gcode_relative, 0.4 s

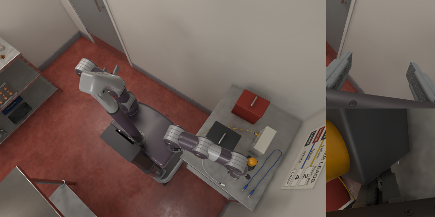R 279 -566 45, 65 -3 -76, -76 0 -65, 12. L 203 489 355, 83 50 -25, 56 -78 28, 94. Base. Camera -132 -384 1451, 26 32 -91, 61 -78 -10

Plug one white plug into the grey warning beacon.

T1 G91 G1 X0.6 Y-3.3 Z0.3 A0.0 B0.0 C0.0 S0.1
T2 G91 G1 X0.0 Y0.6 Z-0.3
